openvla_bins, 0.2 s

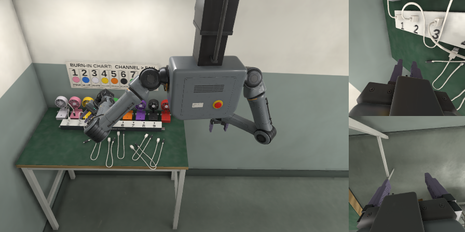R 298 92 1672, -7 77 63, 99 -5 16, 94. L -552 17 1492, -73 65 22, 68 64 36, 25. Base. Camera 1133, 7 -77 -63

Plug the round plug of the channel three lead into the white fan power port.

128 128 128 128 128 128 255 128 131 127 114 136 131 67 128 128 128
